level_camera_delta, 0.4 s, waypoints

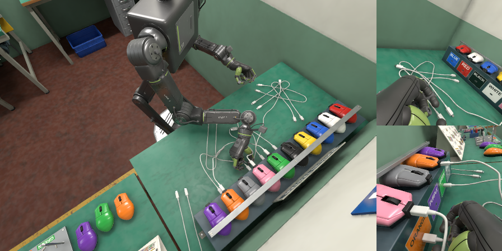R 216 824 233, 38 70 -60, -84 0 -54, 11, tips 17 29 106, 17 66 108, 6 43 70, -10 41 65, -22 40 57. L 270 759 658, 16 47 -87, -98 0 -18, 10, tips 17 -29 106, 17 -65 108, 6 -43 74, -10 -40 66, -21 -39 59. Base. Camera 855, -5 87 48, 100 5 0

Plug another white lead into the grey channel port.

R495490505500500500501t500500500i500499500m500500504r500500501l500500502 L500500500500500500501t500501500i500500500m500500500r500500500l501500499
